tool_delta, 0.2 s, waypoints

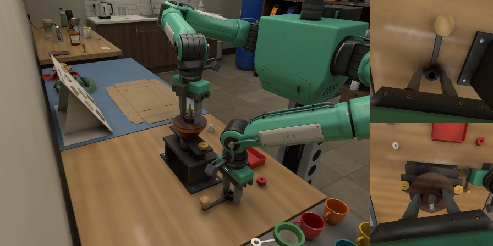R 18 366 706, 0 100 0, 70 0 -72, 51. L 141 556 567, 3 100 2, -49 0 87, 40. Base. Camera 568, 0 48 88, 100 -1 0

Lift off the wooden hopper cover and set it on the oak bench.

R500500500500500500460 L500500501500500500501 B500500500
